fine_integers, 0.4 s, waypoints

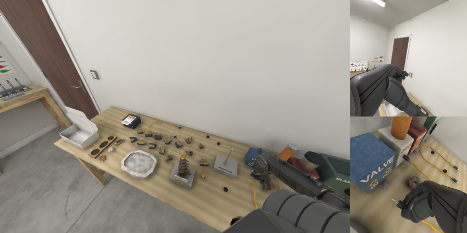R 234 -589 898, 36 18 -92, -67 -63 -39, 10, tips 11 26 105, 19 49 105, 5 47 105, -9 36 47, -18 35 43. L 483 253 1574, 52 -68 -52, -86 -43 -29, 81, tips 13 10 103, 18 -89 104, 3 -89 105, -11 -90 102, -24 -88 86. Base. Head -24 38. Camera 130 -36 1597, 71 -32 -62, -41 -91 0
23353,-58932,89817,-25520,11457,-3671,957,1119,2584,10466,1927,4860,10546,531,4742,10495,-887,3569,4679,-1833,3518,4271,48256,25271,157377,20350,-14991,13545,8060,1263,1029,10332,1775,-8898,10427,336,-8947,10526,-1057,-9014,10208,-2364,-8787,8574,0,0,0,-4234,6705

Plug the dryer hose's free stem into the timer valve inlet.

26388,-62604,88929,-25514,11493,-3423,0,1320,4090,9962,1842,4153,10242,432,4045,10196,-905,3590,4647,-1801,3516,4272,48326,25210,157359,20348,-14986,13550,8060,1263,1029,10332,1775,-8898,10428,336,-8947,10526,-1057,-9014,10208,-2364,-8787,8574,11,-3,10,-4234,6704
